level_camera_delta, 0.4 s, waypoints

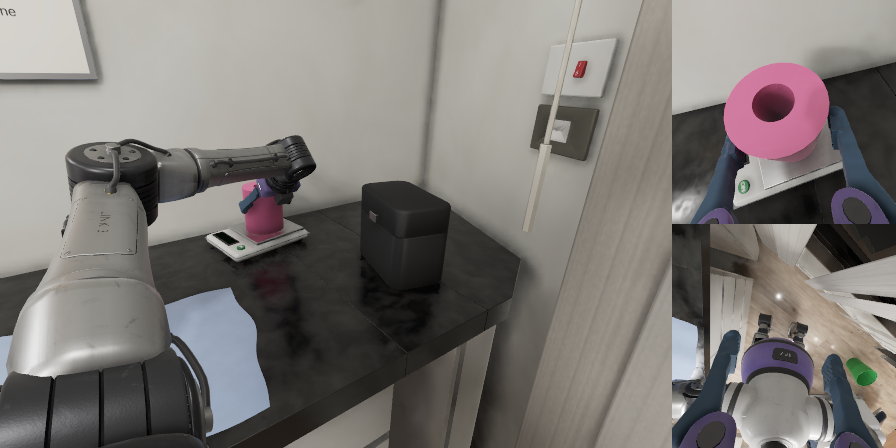R 245 41 139, 0 100 0, 54 0 -84, 100. L -171 275 809, -43 64 64, 83 -1 56, 100. Camera 387, 0 38 92, 100 0 0

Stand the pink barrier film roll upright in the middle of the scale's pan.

R500500500 L515481476499501499500
